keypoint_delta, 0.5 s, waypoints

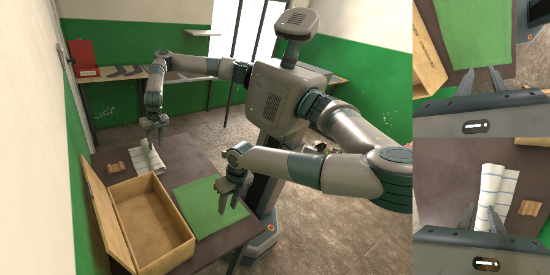R -194 656 811, -1 100 -1, -87 -1 -50, 40. L 145 637 454, 0 100 0, 87 0 50, 45. Base. Camera 739, 6 58 81, 99 -10 0

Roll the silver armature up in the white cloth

R511501507501499501501500501 L500500501499500498499500499 B500500500
